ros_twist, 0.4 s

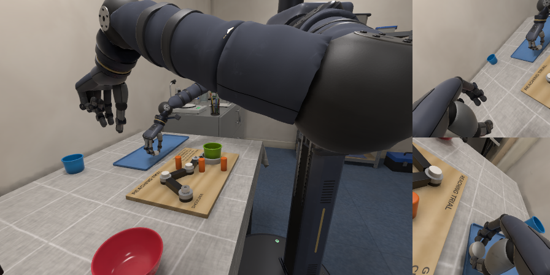R 558 -249 803, 1 0 -100, 60 80 0, 25, tips 15 24 124, 24 64 125, 6 64 125, -10 41 57, -22 41 52. L 520 241 1075, 10 -9 -99, -76 64 -14, 35, tips 15 -21 125, 24 -72 126, 6 -72 126, -10 -40 66, -21 -39 60. Base. Camera 320 685 1185, -2 -95 -32, -100 2 -2

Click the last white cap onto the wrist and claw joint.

right_twist: {linear: {x: -0.204, y: 0.043, z: 0.062}, angular: {x: 0.00, y: 0.01, z: 0.21}}
right_gripper: {position: 0.010}
right_thumb: {thumb_x: 0.000, thumb_y: 0.000, thumb_z: 0.000}
right_index: {index_x: 0.000, index_y: 0.000, index_z: 0.000}
right_middle: {middle_x: 0.000, middle_y: 0.000, middle_z: 0.000}
right_ring: {ring_x: 0.000, ring_y: 0.000, ring_z: 0.000}
right_little: {little_x: -0.001, little_y: 0.003, little_z: -0.004}
left_twist: {linear: {x: 0.000, y: 0.000, z: 0.000}, angular: {x: 0.00, y: 0.00, z: 0.00}}
left_gripper: {position: 0.035}
left_thumb: {thumb_x: 0.000, thumb_y: 0.000, thumb_z: 0.000}
left_index: {index_x: 0.000, index_y: 0.000, index_z: 0.000}
left_middle: {middle_x: 0.000, middle_y: 0.000, middle_z: 0.000}
left_ring: {ring_x: 0.000, ring_y: 0.000, ring_z: 0.000}
left_little: {little_x: 0.000, little_y: 0.000, little_z: 0.000}
cmd_vel: {linear: {x: 0.000, y: 0.000}, angular: {z: 0.000}}
